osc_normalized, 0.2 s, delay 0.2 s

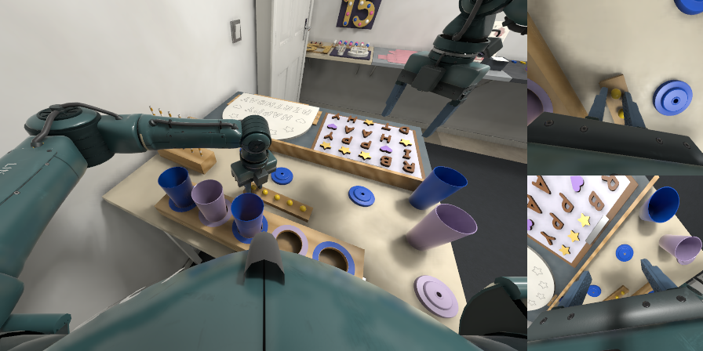R 472 -328 1084, 1 0 -100, -87 -50 0, 88. L 438 31 879, 12 6 -99, 51 -86 1, 28. Base. Head 0 48. Camera 108 0 1299, 67 0 -74, 0 -100 0

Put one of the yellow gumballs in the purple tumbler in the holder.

[0.000, 0.000, 0.000, 0.000, 0.000, 0.000, -0.60, 0.000, 0.000, 0.000, 0.000, 0.000, 0.000, 0.73, 0.000, 0.000, 0.000, 0.000, 0.000]
